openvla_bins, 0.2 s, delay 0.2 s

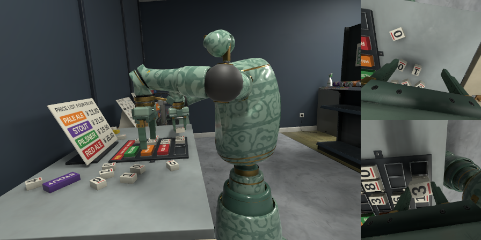R -3 49 1159, 7 98 19, 99 -10 13, 49. L -109 70 696, 6 98 18, -11 19 -98, 110. Base. Camera 1188, -7 -98 -18

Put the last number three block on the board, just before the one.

128 138 104 129 136 129 81 128 128 128 128 128 128 255 128 128 128
